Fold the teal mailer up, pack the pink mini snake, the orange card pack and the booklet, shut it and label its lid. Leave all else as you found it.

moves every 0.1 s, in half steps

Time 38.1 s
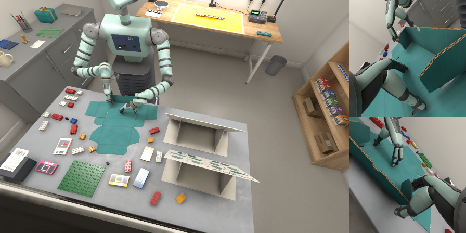C554 R400725445500600500502500400048t513508605i517569605m504569605e334708493 L435734420496600499600504496081t513511603i518410604m504410605e501704474

R516500500t500504500i500501500m500495500
R515498502t500504500m500495500
R515498502t500504500m500495500
R513498501t500504500m500495500 Lt502495501
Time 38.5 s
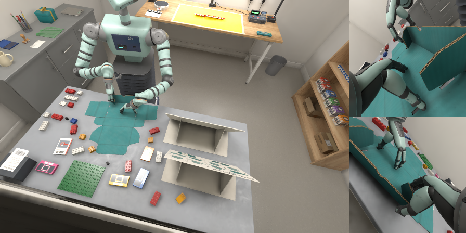C554 R404726445500600500502500400041t513513605i517570605m504563605e337709492 L435734420496600499600504496081t513511603i518410604m503410605e501704475

Rt500504500m500495500
R502500499t500504500m500494500
R500500500t500504500m500494500
Rt500504500m500499500
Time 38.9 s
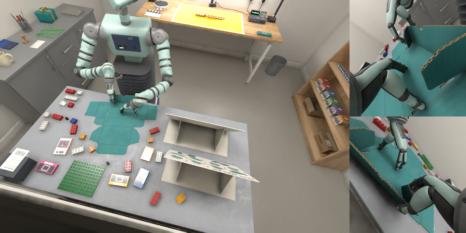C554 R404726445500600500502500400034t513517605i517570605m504557606e338709492 L435734420496600499600504496081t513511603i518410604m503410606e501704474

R501498502t500504500 L501522502t503494502
Rt500505499i500496500m500497499
Rt501512497i500491500m500492498 Lm499500501
Rt501513496i500490499m500491497 Lt503494501
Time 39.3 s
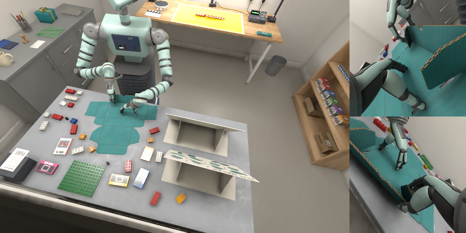C554 R405725446500600500502500400026t513522604i517567605m503556606e338709492 L435734420496600499600504496081t513511603i518410604m503410606e501704474

Rt501512497i500491499m500491497 Lt503493501
Rt500509498i500493499m500492498
Lt503492502m499501501
Rt501506499i500496500m500494499 Lt503493501
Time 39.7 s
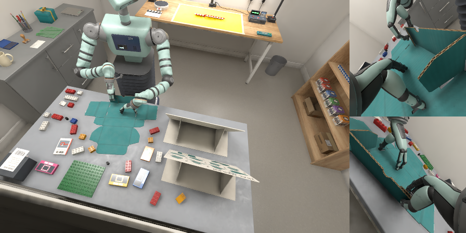C554 R405725446500600500502500400009t513531602i517557604m503548604e338709492 L435734420497600499600503496081t513510603i518410604m503409605e501703474

Rt501507498i500497499 Lt503494501
Rt501507498i500497499m501494498 Lt503495500m499502501
Rt501508498i500497499m501494498 Lt502496500m499503501
hold
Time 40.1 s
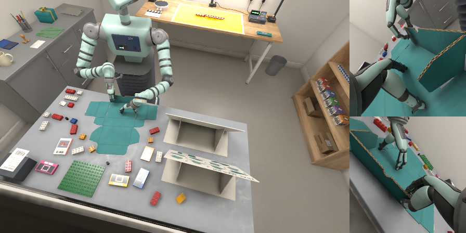C554 R405725446500600500502500400006t513532603i517553603m504547604e338709492 L435734420497600499600503496081t513511602i518410604m503409605e501703474

Rm500493498
Lm499504502
Rt501509497i500498500m500492497
Rt501513495i500496499m500491496
Rt502516493i500495498m501490495
Rt502517492i500494498 Lm500505502
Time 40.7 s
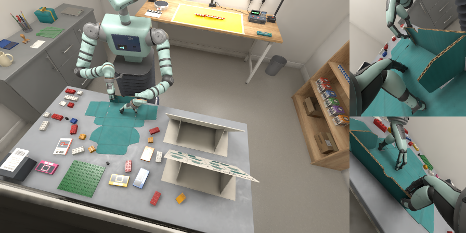C554 R405725446500600500502500400003t513533603i517550603m504547605e338709492 L435734420497600499600503496081t513511602i518410604m503409604e501703474

Rt503520491i500493498m501488494
Rt502521490m500487493
Rt502522489i499492497 Lm499505503
Rt502520491m500490495
Rt501514495i499500501m500488491 Lm499506503
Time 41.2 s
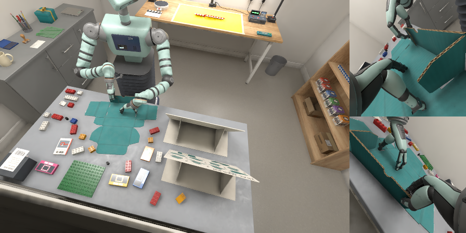C554 R405725446500600500502500400003t513533603i517550603m503547605e338709492 L435734420497600499600503496081t513511602i518410604m504409605e501703474

Rt500493503i499513504m501485481
Rt499473504i498531503m503486468
Rt499464501i497535500m504491463
Rt499471498i497525497m502498475 Lm499506502
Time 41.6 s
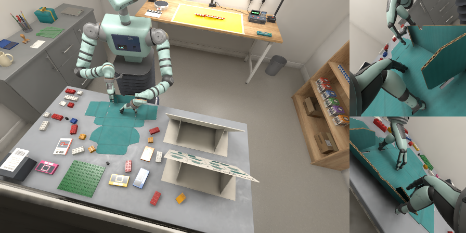C554 R405725446500600500502500400040t512505607i514582606m505535571e338709492 L435734420497600499600503496081t513511602i518410604m504410605e501704474

Rt500479496i498512497m500501489
Rt501489497m500500496
Rm500500496
Rm500500496 Lm499506502
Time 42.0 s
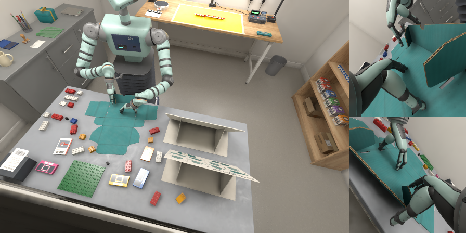C554 R405725446500600500502500400059t513490603i513588604m505536564e338709492 L435734420497600499600503496081t513511602i518410604m503410605e501704474

R500492492500498500500m500501496 L506510500
R504478476t500499500m499501497 L518492497
R504456474500492500500 L525472493
R499430488498480501500m500500501 L529454492t499501501
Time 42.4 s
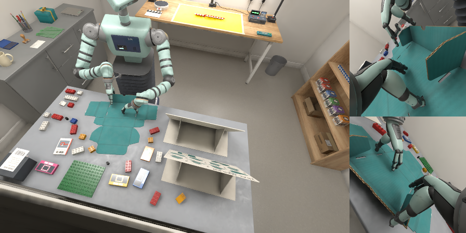C554 R405719441500600500507500400061t513489603i513589604m505537560e340707488 L439730419498600500600502496081t515506603i518410604m503415607e504702473

R488434495498468499500 L528448497t498503501m501497499e516480490
R476462486496454499500 L527448499t498504500m501495498
R469482475493446498500m500500501 L526450495
R467492469493444498500 L525452491
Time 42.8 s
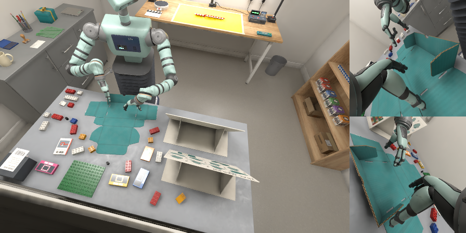C554 R400711437501600497542497409061t513489603i513589604m505537562e330700487 L445719418498600500600502497081t513510603i518410604m503411605e509697471

R475496477495456497500 L519464495
R489496490498480499500 L510482499
hold
hold
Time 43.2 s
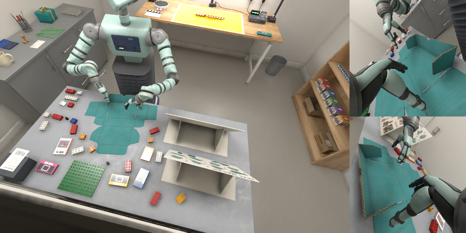C554 R398711434503600496554495416061t513489603i513589604m505537562e325698490 L447716417498600500600502497081t513511603i518410604m503410605e511694470

hold
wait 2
R501500504 L499498504
R501500504
hold
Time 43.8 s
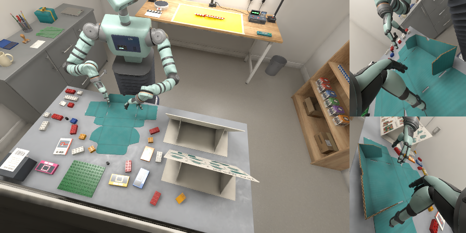C554 R398711435503600496554495416061t513489603i513589604m505537562e325698490 L447716417498600500600502497081t513511603i518410604m503410605e511694470

hold
Lm500501500
Li498500500m500513500
Li497500500m500540488
Li496501500m501547471
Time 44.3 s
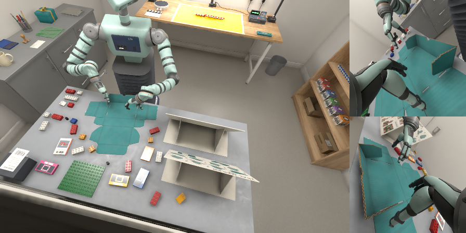C554 R398711435503600496554495416061t513489603i513589604m505537562e325698490 L447716417498600500600502497074t513511603i515410604m503438601e511694470

Lm502536460
Lm502516468
Li499500500m501505484
hold
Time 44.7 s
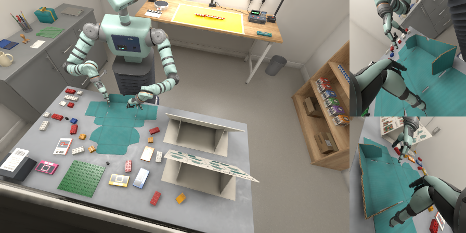C554 R398711435503600496554495416061t513489603i513589604m505537562e325698490 L447716417498600500600502497061t513511603i513411604m505463563e511694470

hold
R486504477499478498500t500509500i500495501e497502505 L520496489500488506500t500491500i499505501m500500499
R473508453497456497500t500513497i500490498 L537496476499474511500t500487497i499510499
R469508444495452495500t500515490i500489494 L541500468499472513500t500485490i500511496
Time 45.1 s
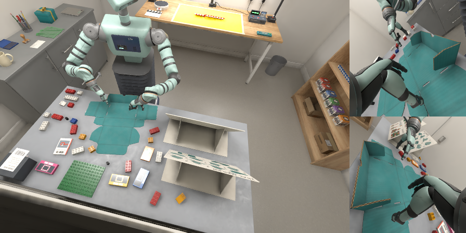C554 R394713428505600496571493430046t513500602i513580604m505537562e324698490 L452716414493600499599507509046t513500602i512419604m505464562e513695472

R468508442495452495500t500513487i500488487 L543506466499476513500t500487487i500512488
R469510444495452495500t500509491i500490490 L536518466499486511500t500492490i500511488
R469514444494452493500t500505500i500494499m500500499 L528530466498498509500t500495499i501505499m500500499
R468526442495452495500t500499499i500500498m500499500 L519538468498510507500t500501500i500499499m499500500
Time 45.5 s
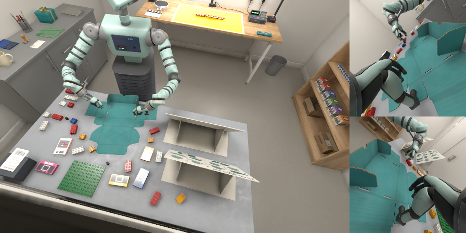C554 R387716414512599496591487460030t513510594i513569595m505537562e325695486 L459721405485599498598515515030t513490593i513430596m505463562e514697474

R470538442495454495500t500501499i500499499 L513540470497516505500t500499499i500499499m500500501
R477550450497462495500t500510497i501489496m500500499 L508534481499514502500t500491497i501510495m500500499
R482556463497470495500t500500498i500500498m500500501 L502524493t500499498i500500498m501500500
R491544482498484499500t500502499i500497498m500501500 L500516500t500499499i500502498
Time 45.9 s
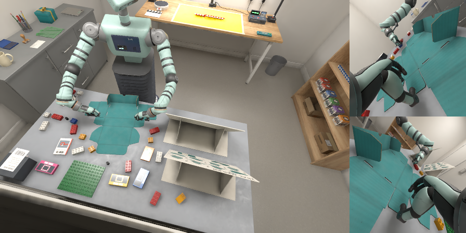C554 R383728404518598498597482486024t513514591i513565592m505536562e335692477 L460729401483599499598517507025t513486591i513434592m505464562e509696471

R499528498t500496499i500504499m500500501 L499510504t500503500i500497499m500500501
R501512504499500502500i500502500 L499506504t500502500
R499502504
hold
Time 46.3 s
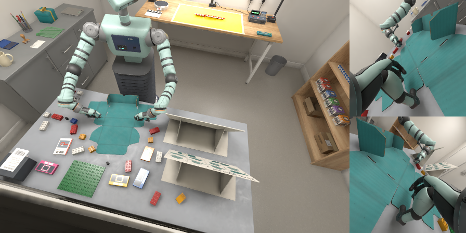C554 R383731404517598498598483487028t513511590i513567592m505537562e337693477 L460731401483599499598517508028t513489591i513432591m505464563e508697471

hold
hold
hold
R501494502 L501494504
hold
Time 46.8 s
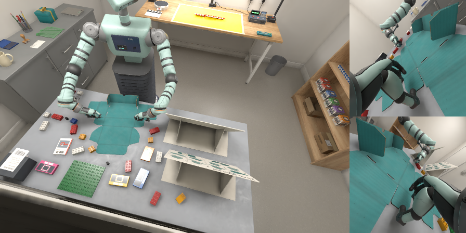C554 R383731404517599498598483487028t513511590i513567592m505537562e337693477 L460730401483599499598517508029t513489591i513432591m505463563e508697471

hold
hold
R501512502 L499512502
R501528504 L497526503
R503526503 L495526503
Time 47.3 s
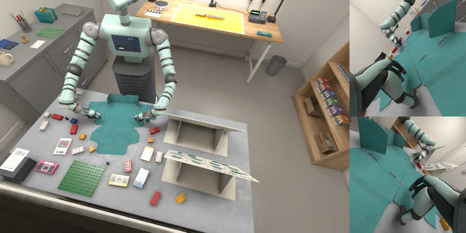C554 R383734404517599498598483487028t513511590i513567592m505537562e338694477 L460734402483599499598517507029t513489591i513432591m505463563e507698472

R505516503 L495516503
R509506502 L492506502
R511498501 L488500503
R511498501 L488498503
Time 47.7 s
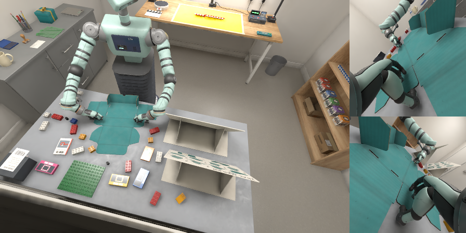C554 R384736404517599498598483487028t513511590i513567592m505537562e340695476 L458736402483599499598517507029t513489591i513432591m505463563e506699472

R511498501 L488498501
R509496502 L492494502
R507492502 L494492502
R505486503 L496486501t500498499
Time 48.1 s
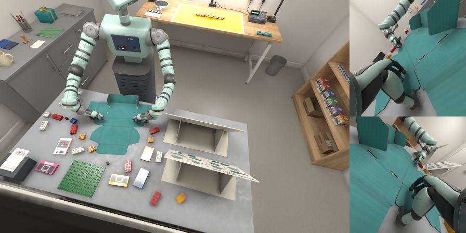C554 R386736404517599498598483486030t513509591i513567592m505537562e340695476 L457736402484599499598516508030t513491591i513432591m505463563e505699471

R505478503t500502500 L495478503
R507470502t500503499 L493470504t500497499
R511464503 L489464505
R518464504 L483464505t500496498
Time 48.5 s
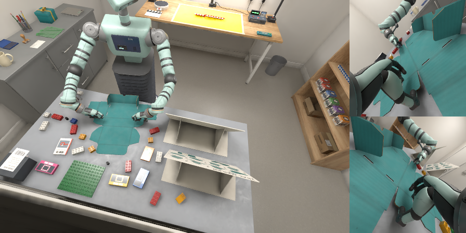C554 R386731404517599498598483486030t513509591i513567592m505537562e339693476 L456730402483599499598517508030t513491591i513432591m505463563e506698471

R525464502t501504499 L476466502
R531468500 L469468502
R535474501t501504499 L466474503501502502500t501496499
R539482500 L462482504
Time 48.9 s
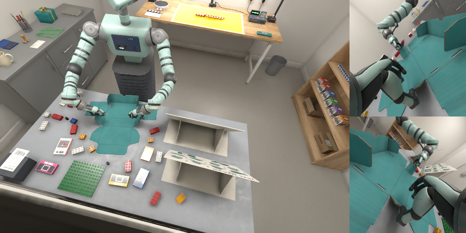C554 R391723404516599497598484486029t512511591i513567592m505537562e340691474 L451723402484599498598516507028t512488590i513432591m505463563e505695469

R543488499t502503499 L459488502t501498499
R543496499501500496500 L459494502501500504500e472506495
R543502499500500494500 L459500502500500506500t501501500
R541508500499500488500t501498500 L459506502499500511500t501503501
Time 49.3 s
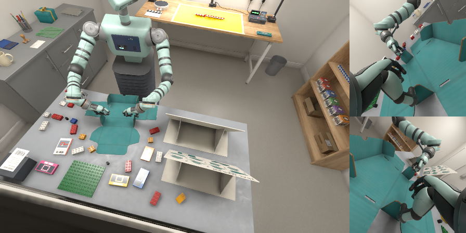C554 R401720403518598497597482486024t513515589i513567592m505537562e344690472 L442720402482598498598518507024t513485589i513432591m505463563e500695467

R537514501497500482500t501497501 L461512502500500516500t501504501
R531520500497500480500t501495501 L468520502499500521500t501505501
R525524500497500480500t501495501 L476526502499498521500t501506501
R517524502498500484500t500496501 L485524504498500517500t501504500
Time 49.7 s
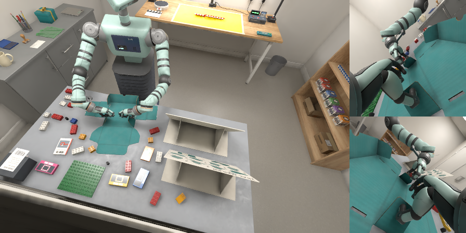C554 R408725403531595496594469487027t514512590i513567592m505537562e348695474 L434725402469595498595531507028t514489590i513432591m505463563e496700469

R510524506497500488500 L491524504497500511500t500503500
R505524505497500490500t499498500 L495524503498500509500
R505520503500500492500 L497522503500500506500
R504518501498500494500t499500500 L496520501500500506500t499500500
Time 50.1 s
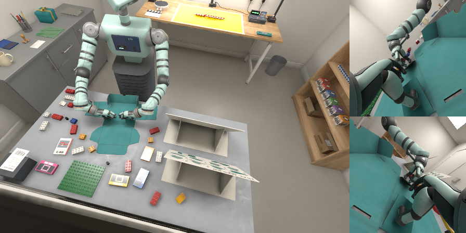C554 R410730403538592495591461488030t513510591i513567592m505537562e351698475 L433730402462592497592538506030t514491591i513432591m505463563e493702471

R502516501499500496500 L496514501500500506500
R501508502 L499506502
R501500502499500498500t500501500 Lt500499500
Lt500499499
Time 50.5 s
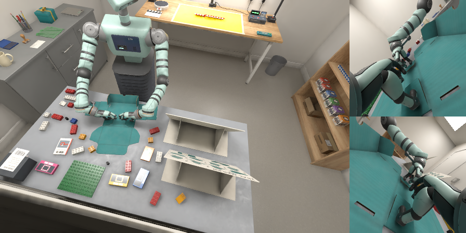C554 R410732403540591494591459488029t513510591i513567592m505537562e352699475 L432732402459591497591541506030t513490591i513432591m505463563e492703472

Lt500499499
Lt500499499
hold
Rt499500499 L501498502
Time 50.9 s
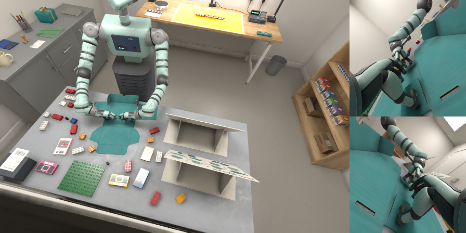C554 R410733403540591494590459488029t513511591i513567592m505537562e352699475 L432732402460591497591541506028t513489590i513432591m505463563e492703472

L501500502
hold
hold
R499468502501500510500 L502466501500500492500t500501500
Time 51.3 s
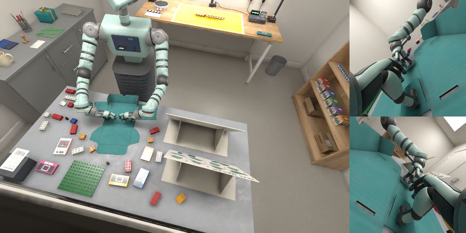C554 R410733403540591494590459488028t513511590i513567592m505537562e352699475 L432733402460591497591540506028t513488590i513432591m505463563e492703472

R495436503503500518500 L506436500501500481500
R489424505503500520500 L511426503502500477500
R480430509503498520500 L521430509501502479500
R452454521502494516500t501500500 L548452518500506485500
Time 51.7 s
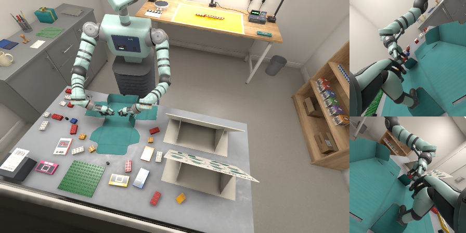C554 R407719403526596496596474487028t512511590i513567592m505537562e346692472 L435719403474597498596526506028t513489590i513432591m505463563e498697468

R428478531501490512500 L575480526501510489500
R416492534500490508500 L588494529502510491500
R413500537502490506500 L591500530500510494500
R413510539502492506500 L587508533501508496500
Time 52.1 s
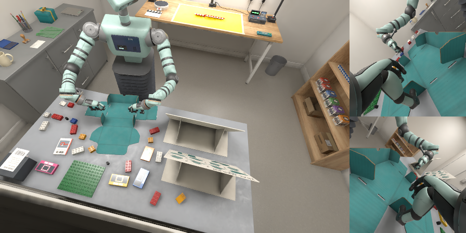C554 R389717411519598498598481494028t513511590i513567592m505537562e333691477 L454717408481598499598519500028t513489590i513432591m505463563e511696471

R416518541501494504500 L586516535501506498500
R420526544e460516544 L584526538e544516540
R425532544 L580534539
R429536543 L574536537
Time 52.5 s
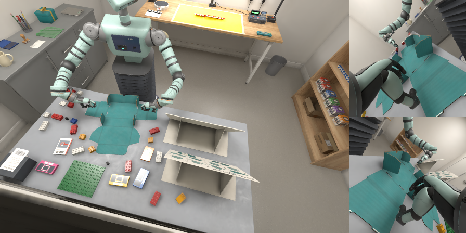C554 R371723420518598499598482496028t513511590i513567592m505537562e323694488 L472722416482598500598518497028t513489590i513432591m505463563e523699481

R437534537 L564534533
R464530522 L537530521
R490526509 L510526508
R501514502 L501516502
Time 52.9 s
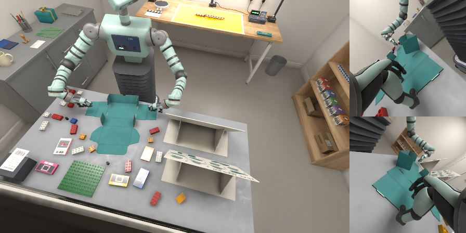C554 R363730425518598499598482496028t513511590i513567592m505537562e319697494 L481730421482598500598518497028t513489590i513432591m505463563e526701487

hold
L499496502499502498500
L499496502
hold
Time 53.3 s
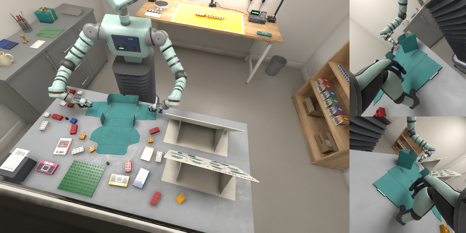C554 R363730425518598499598482496028t513511590i513567592m505537562e319697494 L481730421483599501598517496028t513489590i513432591m505463563e526701487

R501500502 L501500502
R504514501 L501512502
R506526500 L498526501
R504524501 L496524501
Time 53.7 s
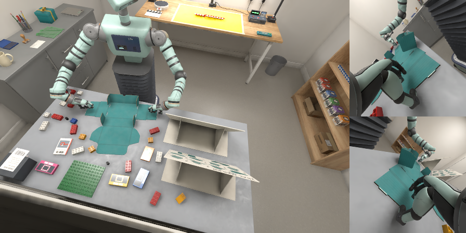C554 R364734424518598499598482496028t513511590i513567592m505537562e321698494 L481734421483599501598517496028t513489590i513432591m505463563e525703487

R505516503 L497516503
R509508502 L493508504
R511502501 L488500503
R513500503 L488498501
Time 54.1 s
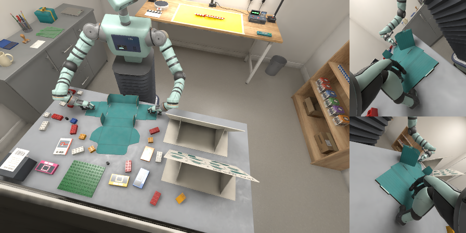C554 R365736424517598499598483496028t513511590i513567592m505537562e322699494 L479736421483599501598517496028t513489590i513432591m505463563e524704488

R513500501 L488498501
R509500502 L492498502
R507498502t499500500 L494496502
R506492500 L494490502
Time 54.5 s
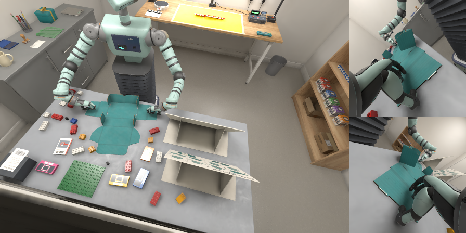C554 R367736425517599499598483496029t513510591i513567592m505537562e322700494 L478736421483599501599517497030t513490591i513432591m505463563e523704487

R506484500 L494484502t500498500
R507478502 L495478503
R507474504t499503499 L493474504
R511470503 L490470503t500496499
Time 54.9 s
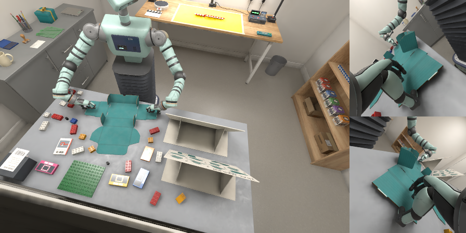C554 R367733424517599499598483496031t513508591i513567592m505537562e321698494 L477732421483599501599517497031t513491592i513432591m505463563e524703487

R515466500t499504499 L486466504
R521466501t499505498 L480466503t499495498e493496489
R525466502 L474466503
R533470500t500506498 L468470502501500502500t499494497
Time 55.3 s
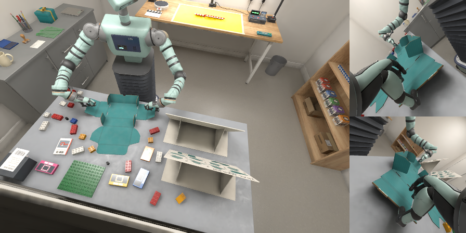C554 R370726424517599499599483496030t513509591i513567592m505537562e320696492 L474725421484599500599516497030t514491591i513432591m505463563e525701485

R541474500t500506498 L461476502t499494498
R548482500501498498500 L455484503t499495498
R549490499 L453490502t499498499
R547498498 L455498501
